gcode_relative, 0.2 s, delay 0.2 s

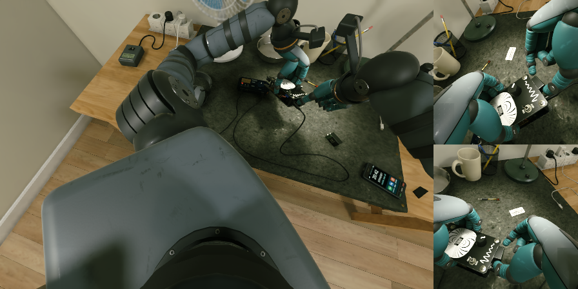R 446 179 125, -18 37 -91, 98 -2 -20, 18, tips 17 24 124, 15 71 125, 7 43 73, -10 40 64, -22 39 58. L 438 257 101, -18 -24 -95, -98 10 16, 41, tips 15 -13 124, 22 -74 124, 4 -65 124, -12 -70 121, -27 -81 108. Camera 80 53 482, 16 32 -93, 89 -45 0

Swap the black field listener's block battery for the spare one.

T1 G91 G1 X12.7 Y-4.5 Z-4.7 A0.0 B0.0 C0.0 S21.0
T1 M100 (thumb) 0.5 4.5 0.0
T2 G91 G1 X0.0 Y0.0 Z0.0 A0.0 B0.0 C0.0 S26.4
